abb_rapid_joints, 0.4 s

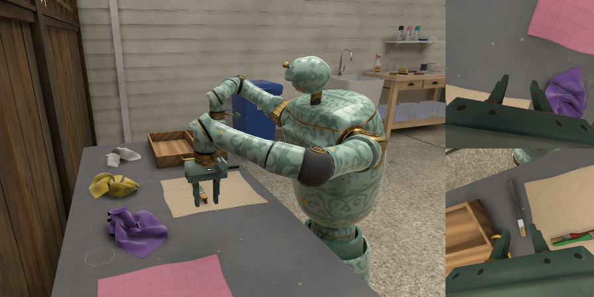R joints 156 66 -128 129 141 -102 91, 424 -293 116, 0 1 -100, 7 100 1, 39. L joints 114 31 -84 81 137 -124 4, 609 174 122, 1 -1 -100, 100 -1 1, 44. Torso joints 166. Base. Camera 823 948 563, -30 -89 -33, -95 32 0
T_ROB_R: MoveAbsJ [156.0,66.0,-128.3,128.8,140.7,-101.6,90.8], vmax, fine, tool0;
T_ROB_R: g_MoveTo 38.6;
T_ROB_L: MoveAbsJ [114.2,30.9,-84.3,81.3,137.4,-123.6,3.7], vmax, fine, tool0;
T_ROB_L: g_MoveTo 44.3;
Set_torso [166.3];
Set_base [0.0,0.0,0.0];

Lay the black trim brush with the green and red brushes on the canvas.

T_ROB_R: MoveAbsJ [145.4,68.3,-124.9,131.0,131.0,-98.5,91.8], vmax, fine, tool0;
T_ROB_L: MoveAbsJ [114.5,31.0,-84.4,81.5,137.7,-123.7,3.9], vmax, fine, tool0;
Set_torso [164.9];
Set_base [0.0,0.1,0.0];
